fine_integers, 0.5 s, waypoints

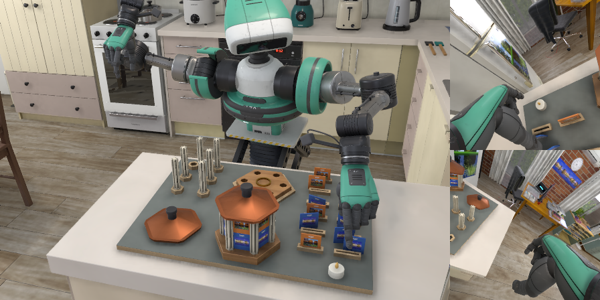R 398 -333 294, -1 1 -100, 100 0 -1, 40, tips 15 9 124, 15 85 125, 6 44 74, -10 40 66, -22 39 60. L 683 448 114, -2 0 -100, -94 -35 1, 67, tips 15 9 124, 15 -101 125, 6 -44 75, -10 -40 66, -22 -39 59. Base. Camera 1478 558 718, -79 -40 -47, -43 90 -3
39845,-33252,29438,-22150,-22156,-20,3990,1474,928,12446,1491,8454,12533,597,4383,7395,-968,4040,6610,-2150,3893,5980,68330,44820,11425,25723,-17886,-214,6660,1523,904,12401,1541,-10135,12516,598,-4377,7460,-1004,-4015,6625,-2163,-3914,5936,0,0,0

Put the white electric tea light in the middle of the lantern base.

39880,-33579,28701,-22168,-22173,56,3997,1476,897,12447,1494,8475,12533,597,4385,7364,-970,4044,6617,-2135,3892,5989,73263,44408,6433,26333,-17097,-137,3874,1532,-1061,12447,1543,-8403,12592,599,-4396,7472,-1007,-4025,6658,-2147,-3916,5938,1,9,2
